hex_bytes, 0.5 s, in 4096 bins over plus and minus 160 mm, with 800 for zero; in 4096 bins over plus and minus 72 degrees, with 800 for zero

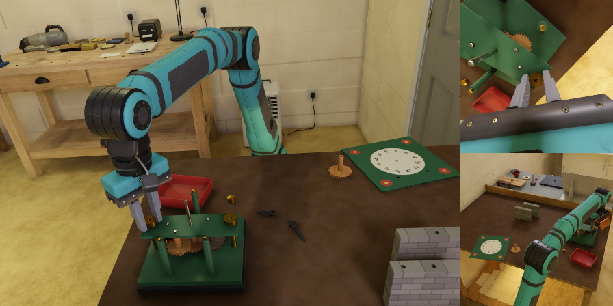R -201 449 532, 0 100 0, -71 0 -71, 24. Base. Camera 1453, -5 51 86, 99 10 0

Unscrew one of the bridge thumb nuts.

8018018008087FE185DDB800800800
